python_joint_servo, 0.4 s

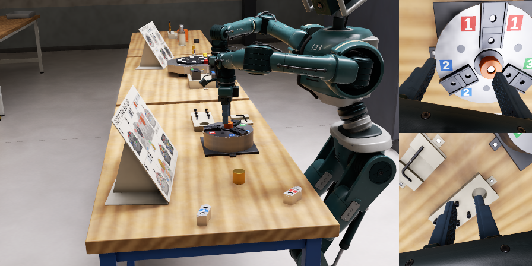R joints 121 67 -116 114 -78 88 -106, 400 -314 196, 0 0 -100, 50 87 0, 25. L joints 100 4 -102 89 100 -78 69, 411 -61 132, 0 -1 -100, -25 -97 1, 78. Torso joints 371. Base. Camera 677 1755 692, -9 -94 -32, -99 10 -2
right.servo_j([2.111, 1.173, -2.020, 1.994, -1.368, 1.543, -1.847])
right.gripper.move(0.025)
left.servo_j([1.737, 0.071, -1.781, 1.558, 1.744, -1.369, 1.200])
left.gripper.move(0.078)
torso.move(0.371)
base.move(0.000, 0.000, 0.000)

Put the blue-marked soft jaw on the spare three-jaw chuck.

right.servo_j([2.110, 1.172, -2.021, 1.994, -1.369, 1.543, -1.847])
left.servo_j([1.737, 0.400, -1.815, 1.719, 1.704, -1.365, 0.688])
left.gripper.move(0.085)
